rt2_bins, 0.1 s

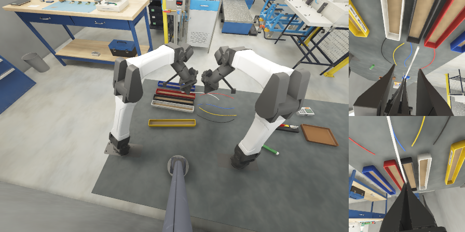R 410 -126 928, 5 54 -84, -100 7 -1, 2. L 410 -21 927, -8 -61 -79, 100 -9 -3, 45. Camera -91 7 1431, 53 6 -85, 11 -99 0

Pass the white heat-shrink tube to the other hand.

0 128 128 128 128 128 128 247 129 125 126 127 127 128 102
